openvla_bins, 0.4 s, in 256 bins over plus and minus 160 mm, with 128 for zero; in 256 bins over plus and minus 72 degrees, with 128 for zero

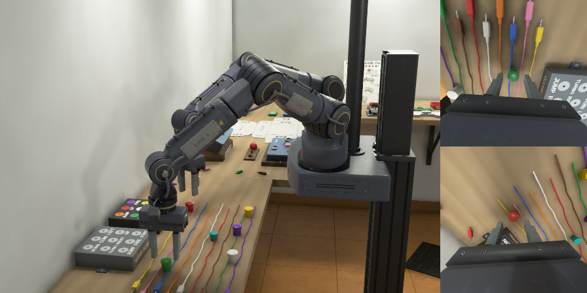R -100 137 1574, 2 96 28, 75 17 -64, 46. L -135 265 1229, 1 96 28, -98 -4 20, 46. Base. Camera 640, -2 -96 -28

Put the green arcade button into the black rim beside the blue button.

128 154 135 128 128 128 106 128 137 131 128 128 128 14 128 128 128
